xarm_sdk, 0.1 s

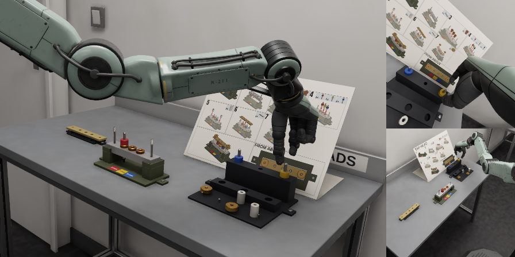R 761 -368 123, 5 1 -100, 99 11 5, 27, tips 19 24 149, 20 88 150, 8 52 89, -13 48 79. Camera -70 -858 453, 69 66 -29, 71 -71 6
arm.set_servo_cartesian([761.1, -367.7, 122.7, 176.9, -0.1, 96.2])
arm.set_gripper_position(197)
arm.move_thumb(19.2, 24.4, 148.8)
arm.move_index(19.6, 88.0, 149.6)
arm.move_middle(8.1, 52.5, 89.1)
arm.move_ring(-13.3, 48.5, 79.3)

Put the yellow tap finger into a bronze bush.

arm.set_servo_cartesian([761.3, -367.4, 122.7, 176.6, 0.3, 96.2])
arm.set_gripper_position(196)
arm.move_thumb(19.2, 23.9, 148.8)
arm.move_index(19.5, 87.6, 149.6)
arm.move_middle(7.8, 52.8, 89.2)
arm.move_ring(-13.3, 48.4, 78.6)
